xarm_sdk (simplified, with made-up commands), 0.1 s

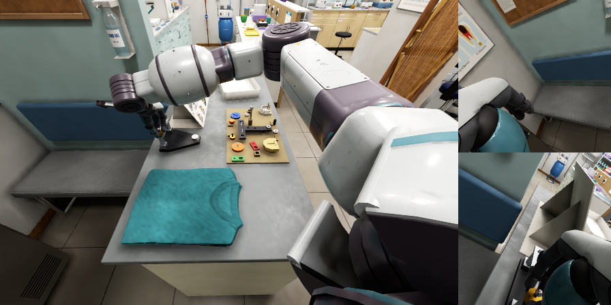R 779 -275 112, 1 1 -100, 61 -79 -1, 16, tips 21 41 153, 34 77 154, 9 78 154. L 721 175 466, 0 0 -100, -100 0 0, 119, tips 22 14 152, 30 -130 154, 6 -130 154. Base. Head -47 45. Camera 170 -59 567, 48 -51 -71, -73 -68 0
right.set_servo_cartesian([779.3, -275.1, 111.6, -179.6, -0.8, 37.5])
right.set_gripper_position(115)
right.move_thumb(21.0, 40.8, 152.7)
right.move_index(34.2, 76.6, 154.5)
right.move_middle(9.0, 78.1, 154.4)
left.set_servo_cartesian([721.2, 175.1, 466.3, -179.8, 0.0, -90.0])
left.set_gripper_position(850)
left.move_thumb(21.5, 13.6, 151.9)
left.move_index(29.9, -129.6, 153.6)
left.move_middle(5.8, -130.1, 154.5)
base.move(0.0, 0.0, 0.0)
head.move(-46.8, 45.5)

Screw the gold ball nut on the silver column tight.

right.set_servo_cartesian([778.5, -274.7, 112.6, -180.2, 0.1, 29.0])
right.set_gripper_position(8)
right.move_thumb(23.0, 57.7, 147.7)
right.move_index(32.7, 69.1, 152.4)
right.move_middle(8.6, 69.3, 151.2)
left.set_servo_cartesian([720.7, 174.6, 466.7, -179.7, 0.0, -90.0])
base.move(-0.1, -0.1, 0.0)
